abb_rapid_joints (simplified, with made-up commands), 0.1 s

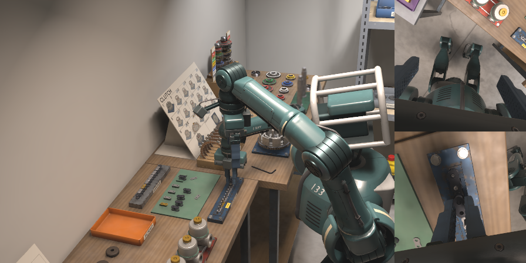R joints -9 82 14 126 -94 98 -33, 321 -389 47, 0 0 -100, -92 39 0, 14. L joints 160 10 -119 70 -24 107 -129, 348 53 441, 0 0 -100, 0 -100 0, 110. Torso joints 361. Base. Camera 448 1205 1140, -1 -88 -48, -100 4 -6
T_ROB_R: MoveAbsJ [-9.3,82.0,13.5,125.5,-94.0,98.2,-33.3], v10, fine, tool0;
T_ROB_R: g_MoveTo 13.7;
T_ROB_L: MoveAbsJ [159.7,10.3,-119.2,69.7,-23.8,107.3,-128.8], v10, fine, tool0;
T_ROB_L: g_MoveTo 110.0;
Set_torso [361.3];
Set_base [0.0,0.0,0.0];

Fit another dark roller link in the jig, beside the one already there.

T_ROB_R: MoveAbsJ [-9.7,81.6,13.0,125.5,-94.9,97.6,-33.4], v40, fine, tool0;
T_ROB_R: g_MoveTo 0.0;
Set_base [-0.2,0.0,0.0];
